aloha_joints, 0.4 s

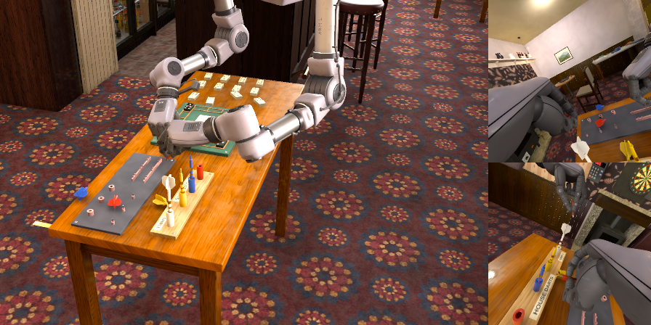R joints -19 -7 104 -151 55 144, 349 -29 140, -2 26 -97, 90 43 9, 0, tips 15 37 108, 21 54 110, 5 45 63, -12 43 56, -28 40 51. L joints 2 12 85 -105 61 113, 473 108 227, 15 -47 -87, -59 66 -46, 0, tips 15 -39 124, 21 -50 125, 5 -54 125, -12 -43 56, -28 -40 51. Torso joints 657. Base. Camera 1235 1061 940, -63 -58 -52, -69 73 2
[0.041, 0.208, 1.483, -1.836, 1.072, 1.965, 0.00, 0.015, -0.039, 0.124, 0.021, -0.050, 0.125, 0.005, -0.054, 0.125, -0.012, -0.043, 0.056, -0.028, -0.040, 0.051, -0.332, -0.119, 1.812, -2.635, 0.961, 2.517, 0.00, 0.015, 0.037, 0.108, 0.021, 0.054, 0.110, 0.005, 0.045, 0.063, -0.012, 0.043, 0.056, -0.028, 0.040, 0.051, 0.657, 0.000, 0.000, 0.000]

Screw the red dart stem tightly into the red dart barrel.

[-0.136, 0.097, 1.394, -1.320, 0.969, 1.609, 0.00, 0.015, -0.049, 0.121, 0.021, -0.046, 0.124, 0.005, -0.049, 0.123, -0.012, -0.043, 0.056, -0.027, -0.040, 0.051, -0.248, -0.139, 1.802, -2.669, 0.810, 2.871, 0.00, 0.016, 0.043, 0.105, 0.020, 0.047, 0.106, 0.005, 0.045, 0.063, -0.012, 0.043, 0.056, -0.028, 0.040, 0.051, 0.657, 0.000, 0.000, 0.000]
